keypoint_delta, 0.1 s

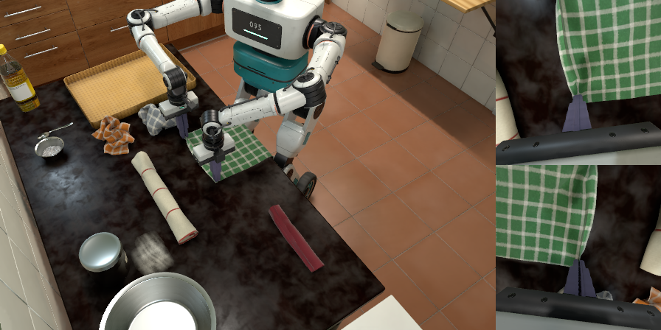R -237 1113 1088, 0 100 1, -85 0 -53, 2. L -107 1123 891, 0 100 0, 85 0 53, 0. Base. Camera 1897, 0 77 64, 100 0 0

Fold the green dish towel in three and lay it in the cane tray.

R500500500496500497504500502 L500504500506500502498500498 B500500500
